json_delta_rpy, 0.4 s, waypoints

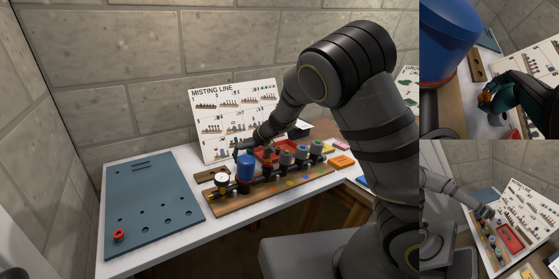R 464 151 859, 1 0 -100, 57 82 0, 18, tips 13 23 104, 20 54 106, 5 54 105. Camera -81 320 1283, 86 -8 -50, -11 -99 -3

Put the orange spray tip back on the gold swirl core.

{"arm": {"position": {"x": -44.6, "y": -32.2, "z": 82.7}, "rotation": {"roll": 0.1, "pitch": 0.3, "yaw": 0.0}, "grip": 0.03, "thumb": {"thumb_x": 0.9, "thumb_y": 10.8, "thumb_z": -2.6}, "index": {"index_x": -1.0, "index_y": -6.3, "index_z": -1.9}, "middle": {"middle_x": -0.1, "middle_y": -6.4, "middle_z": -2.0}}}
